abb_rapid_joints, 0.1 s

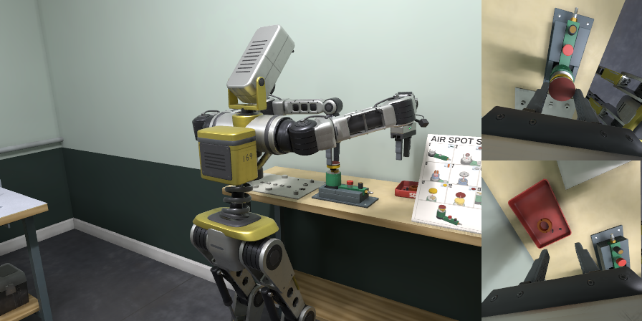R joints 106 44 -106 68 102 -90 -64, 544 -328 153, 0 0 -100, -100 8 0, 50. L joints 98 -7 -89 77 98 -92 -2, 384 -120 145, 0 0 -100, -100 -6 0, 49. Torso joints 405. Base. Camera -975 -908 536, 71 67 -23, 67 -74 -6
T_ROB_R: MoveAbsJ [105.6,44.3,-105.7,67.6,102.1,-89.9,-64.0], vmax, fine, tool0;
T_ROB_R: g_MoveTo 50.5;
T_ROB_L: MoveAbsJ [97.9,-7.5,-89.0,77.5,97.6,-91.8,-1.5], vmax, fine, tool0;
T_ROB_L: g_MoveTo 48.5;
Set_torso [404.8];
Set_base [0.0,0.0,0.0];

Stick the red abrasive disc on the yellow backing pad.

T_ROB_L: MoveAbsJ [97.7,-7.6,-89.2,77.3,97.4,-91.6,-1.5], vmax, fine, tool0;
T_ROB_L: g_MoveTo 42.6;
Set_base [0.1,0.1,0.0];
